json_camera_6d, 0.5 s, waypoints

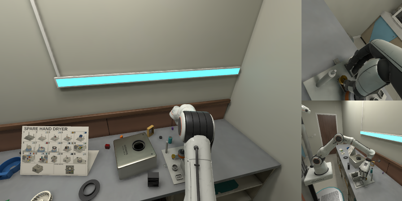R 280 352 861, 0 89 46, 67 34 -66, 29, tips 20 42 176, 33 92 178, 9 93 178, -14 57 94, -30 55 84. Base. Camera 776, 0 -88 -47
{"arm": {"position": [0.280, 0.352, 0.861], "rotation": [0.741, -0.307, 0.597, 0.671, 0.340, -0.659], "gripper": 0.029, "thumb": [0.020, 0.042, 0.176], "index": [0.033, 0.092, 0.178], "middle": [0.009, 0.093, 0.178], "ring": [-0.014, 0.057, 0.094], "little": [-0.030, 0.055, 0.084]}, "base": [0.000, 0.000, 0.000]}

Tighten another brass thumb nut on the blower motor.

{"arm": {"position": [0.277, 0.349, 0.872], "rotation": [0.632, -0.354, 0.689, 0.775, 0.291, -0.561], "gripper": 0.025, "thumb": [0.022, 0.042, 0.177], "index": [0.033, 0.091, 0.178], "middle": [0.009, 0.091, 0.178], "ring": [-0.014, 0.057, 0.093], "little": [-0.030, 0.055, 0.084]}, "base": [0.000, 0.000, 0.000]}
